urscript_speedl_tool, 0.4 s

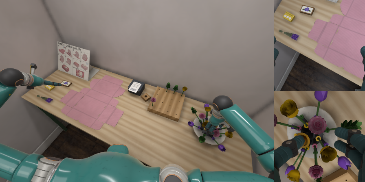R 430 676 290, 30 95 -6, -88 25 -40, 47, tips 0 -32 146, 12 31 147, -12 31 147. L -539 512 502, -18 77 62, 97 23 -1, 126, tips 0 75 145, 12 -74 147, -12 -74 147. Base. Camera 898, -1 76 64, 100 2 0

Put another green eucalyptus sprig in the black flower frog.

speedl(in_tool([-0.210, 0.020, -0.068, 0.42, -0.11, -0.85]), a=5) # right
rq_move(160) # right
set_thumb([0.000, 0.000, 0.000]) # right
set_index([0.000, 0.000, 0.000]) # right
set_middle([0.000, 0.000, 0.000]) # right
speedl(in_tool([0.000, 0.000, 0.000, 0.00, 0.00, 0.00]), a=5) # left
rq_move(0) # left
set_thumb([0.000, 0.000, 0.000]) # left
set_index([0.000, 0.000, 0.000]) # left
set_middle([0.000, 0.000, 0.000]) # left
set_base([0.000, 0.000, 0.000])
